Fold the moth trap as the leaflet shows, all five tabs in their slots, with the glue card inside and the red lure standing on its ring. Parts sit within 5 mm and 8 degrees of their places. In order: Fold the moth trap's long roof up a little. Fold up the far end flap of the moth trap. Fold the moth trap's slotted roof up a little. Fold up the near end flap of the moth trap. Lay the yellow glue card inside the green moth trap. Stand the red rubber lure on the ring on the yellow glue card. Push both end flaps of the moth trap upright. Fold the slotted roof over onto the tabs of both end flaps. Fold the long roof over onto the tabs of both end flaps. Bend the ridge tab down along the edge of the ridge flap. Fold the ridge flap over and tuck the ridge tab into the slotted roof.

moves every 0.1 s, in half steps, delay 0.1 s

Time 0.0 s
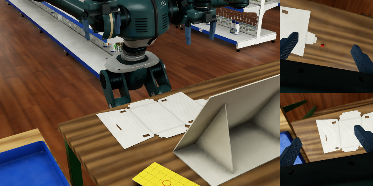C527 R467597557501600500586499551110e404559594 L562615589499600499586501551110e611582641

hold
E509507
E530522
E550536
E554539
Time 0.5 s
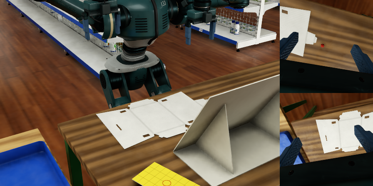C527 R467597557501600500586499551110e404559594 L562615589500600499586501551110e611582641

E538528
hold
hold
hold
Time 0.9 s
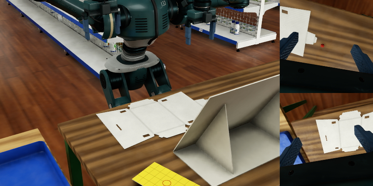C527 R467597557500600500586500551110e404559594 L562615589500600499586501551110e611582641

hold
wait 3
B501497501
B502493502
B502489503
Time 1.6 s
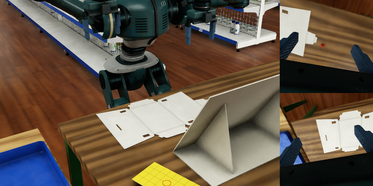C527 R467597556500600500586500551110e403559593 L561615588499600499586501552110e610582641

B503484504
B504480506
B505477507
B506473508
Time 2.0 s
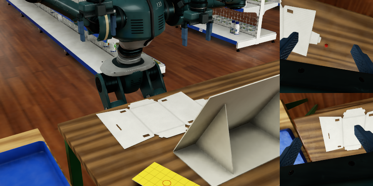C527 R462597550500600500585500552110e398559586 L556615584499600499585501553110e604582637

B507470509
B508468510
B508466510
B508464510
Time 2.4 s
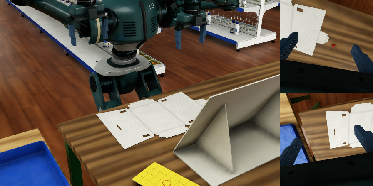C527 R456597540500600500584500554110e393559576 L549615576500600499583501555110e598582632

B508464511
B508464511
B509463511
B509464510
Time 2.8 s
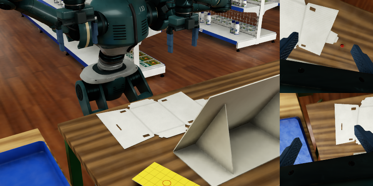C527 R448597526500600500582500558110e382559558 L540615565500600499581501558110e584582622

B508465510
B507467510
B507470509
B506473508
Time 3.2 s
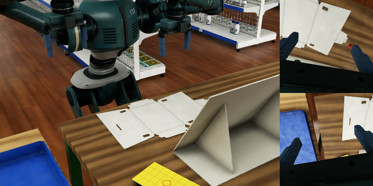C527 R442597515500600500580499560110e376559547 L532615557500600499580501560110e577582615

B505476507
B505479506
B504483505
B503487504
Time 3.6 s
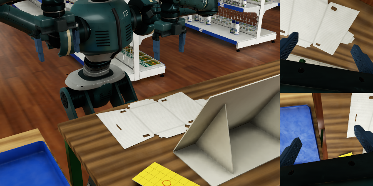C527 R437597506501600500579499561110e370559535 L527615550500600499578501562110e569582608

B502491503
hold
hold
hold
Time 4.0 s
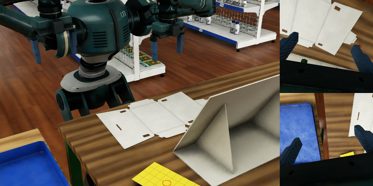C527 R437597504500600500579499562110e369559532 L526615549500600499578501563110e568582607

hold
hold
hold
R497502498500502500500
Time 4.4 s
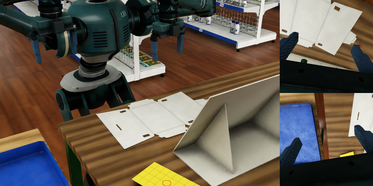C527 R437597504500600500579500562110e369559533 L526615549500600499578501563110e568582607

R492508494499506497500
R484516491502512494500
R477522487503516492500e473532501
R475532483504520491500e467542502
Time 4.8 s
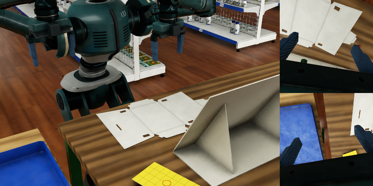C527 R434600503503600501582497557110e367562532 L526615549500600499578501563110e568582607

R475542483505524486500e464556500
R480552486507524486500e465570495
R489560488509524484500e472578491
R501568491510524485500e477588487
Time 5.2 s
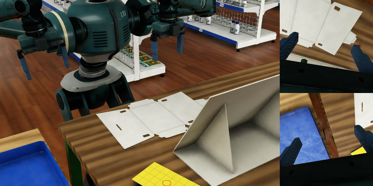C527 R429612499516599505591484539110e358579531 L526615549500600499578501563110e568582607

R518572498513522485500e490594479
R538574504514518483500e501598474
R557574512514512483500e514600469
R575568522513506485500e533594462
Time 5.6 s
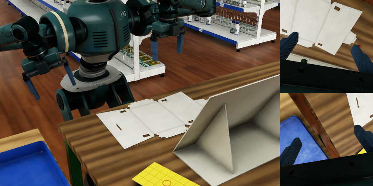C527 R437628500529595512592469524110e358601526 L526615549500600499578501563110e568582607

R591558531510502485500e546592461
R604544542509498487500e562580455
R609534553508494488500e574566456
R607522559502490489500e580552458
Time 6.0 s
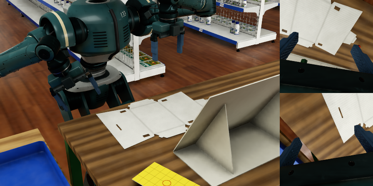C527 R459638509538591519588458522110e372618516 L526615549500600499578501563110e568582607

R604514564500488490500e585538461
R595506567498488492500e584526466
R583500567497486493500e581514471
R571496563496486495500e573506475
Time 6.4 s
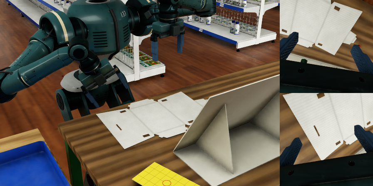C527 R480640524541589522583454531110e390625508 L526615549500600499578501563110e568582607

R557494558495488494500e564500481
R544496549495490497500e552498485
R530496538497492498500e543496491
R521498526497496498500e526496494
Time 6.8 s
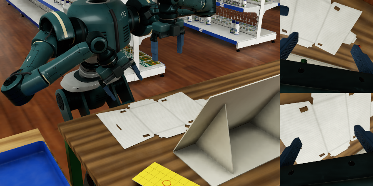C527 R491639535541588522579453539110e403624505 L526615549500600499578501563110e568582607

R511500512498498499500
hold
R500500500
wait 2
R534516518501500496460 L518534517499504502460e518498530
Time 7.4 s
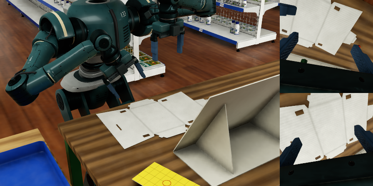C527 R492639537541588522579453540110e405624504 L526615549500600499578501563110e568582607

R567532536503500492460 L535568534499510502460e537518552
R583536542504500491460 L544582542499512504460e541540557
R579534540504500491460 L541582540499512504462
R577536540504500491460 L537578538499512502500
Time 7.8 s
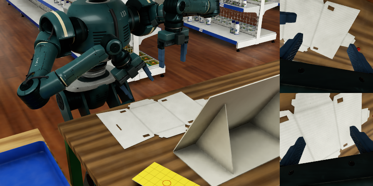C527 R506645544546586524576448540084e419631506 L533629556498600499582503557084e576589619

R573538538504500491460 L539578539499512502500
R558542528503500492460 L539580539499512502500
R540548520503502495460 L538578536499510502500
R520552509502502497460 L528574526499508502500
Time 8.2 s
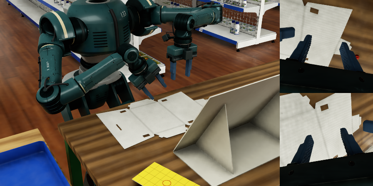C527 R519653551550583526573444539052e427636509 L541645563496600498587504550059e580597629

R506552502501500498460 L518570517499506502500
R498534499498500499465 L506564509
L501556503
R500500500500500500500 L500534500
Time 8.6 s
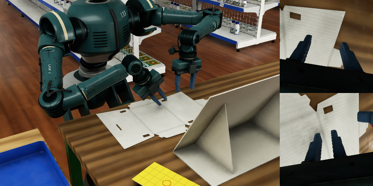C527 R521663552551582526572442538012e426640512 L545662568495600498589505546059e582606636

hold
L498500499
hold
R500502500 L500500500
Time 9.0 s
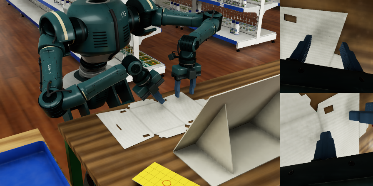C527 R521663552551582526573442538000e426640512 L545665567495600497589505546059e581607636

R502514501
R503528499
R501532498
R501530498
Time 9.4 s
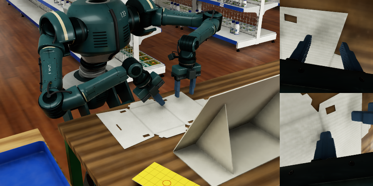C527 R522667552551582526573442538000e425642513 L545665567495600497589505546059e582607636

R500526500
R500528500
R500528500
R500530500
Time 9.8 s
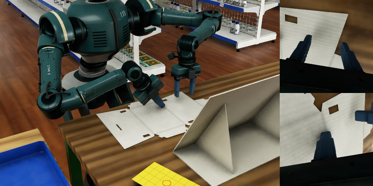C527 R522668552553580527571441538000e424643513 L545664568496600497589505546059e581607636

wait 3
L503510495
L506520492502500501500
L507524490
L508520491
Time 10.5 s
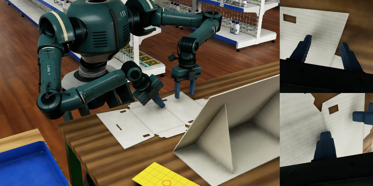C527 R522668552553580527571441538000e424643513 L545667567495600498589505546059e581608634

L506512495
hold
hold
L498506496
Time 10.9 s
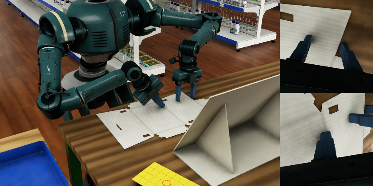C527 R522668552553580527571440538000e424643513 L546669566496600498589505546059e581609634

L495506494
L491506492
L487502491
L490494493498502506500
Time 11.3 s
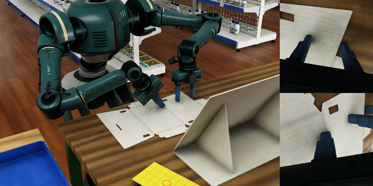C527 R522668552553580527571441538000e424643513 L545669565497600498588504547060e581609632

L493486495497502508500
L501492498495502507500
L508504503
L508512503
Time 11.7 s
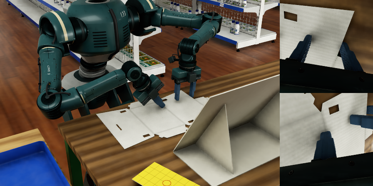C527 R522668552553580527571441538000e424643513 L545667565494600497589507546059e581609635

L504512501
L499508497
L496506495
L493504493501500503500
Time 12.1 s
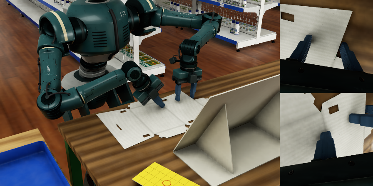C527 R522668552553580527571441538000e424643513 L546668566494600497589507546060e581609635

L491502492
L493496495498500506500
L495486497496500509500
L493478495494502513500
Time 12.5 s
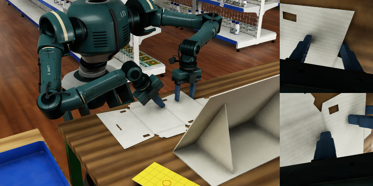C527 R522668552553581527571441538000e424643513 L545668565492600496588509546060e581609635

L493474495491502516500
L493472495489500519500
L492470494491500520500
L487466491493500514500
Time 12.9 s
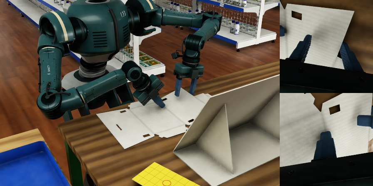C527 R522668552553581527571441538000e424643513 L544662565481598490587521545060e582609640

L482462490
L477458487500502500500
L472460484502502497500
L469464481502500497500
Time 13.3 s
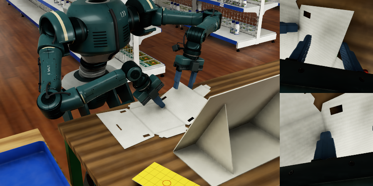C527 R522668552553581527571441538000e424643513 L541653564479597489586523545060e582605637

L472468484502500497500
L483480489
hold
L501500498
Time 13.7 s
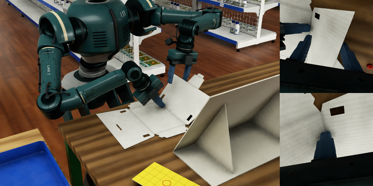C527 R522668552553580527571441538000e424643513 L536647561482598491587520545059e581603632

hold
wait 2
L504504498
L505504496
hold
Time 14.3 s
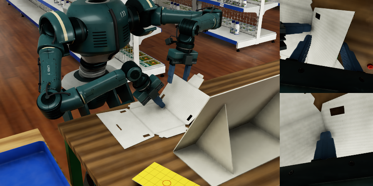C527 R522668552553580527571441538000e424643513 L537647561481598490587521545059e581603632

hold
hold
L520520509501500498500
L541538518503500495515
L548534516507496490500
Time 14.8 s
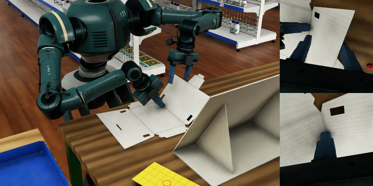C527 R522668552553580527571441538000e424643513 L540650562483598491587519545059e582604635

L543522501510490485500
L535510459509468487500
L528504420507448493500
L523504402507438497500
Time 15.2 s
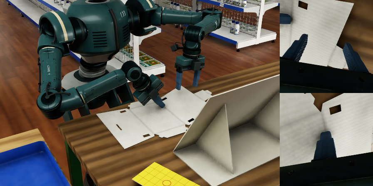C527 R522668552553580527571441538000e424643513 L548654558492600495579509561074e580604627

L522504401505436496500
L522502401505436496500
L520500400505436496500
L519502401503436495500
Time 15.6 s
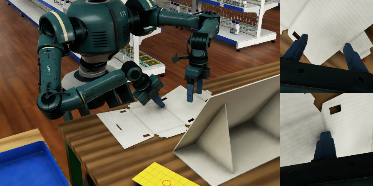C527 R522668552553580527571441538000e424643513 L553654537496600498542504591074e571603608

L511504406503436495500
L489508420504440498500
L463512434504444498500
L435516450504446498500
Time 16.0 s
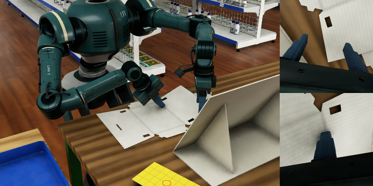C527 R522668552553580527571441538000e424643513 L552655518499600501496499600074e556602591

L417518462503448499500
L420524472502452501500
L433530478502460501500
L459540489502478501500
